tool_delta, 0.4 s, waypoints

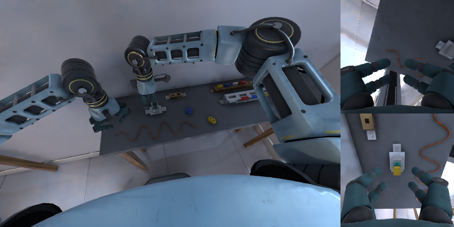R -89 421 329, 0 100 0, 20 0 -98, 62, tips 19 -40 131, 19 37 131, -19 33 132, -19 -33 132. L -211 416 218, 0 100 0, 81 0 59, 23, tips 19 20 109, 19 -20 109, -19 -20 109, -19 20 109. Base. Head -10 58. Camera 1358, 0 85 53, 100 0 0

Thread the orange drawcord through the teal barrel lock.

R546500491500479500508t500498500i500506500m500509499r500491499 L480502545500500482501t500500500i500500500m500500500r500500500 B500500500 E501500
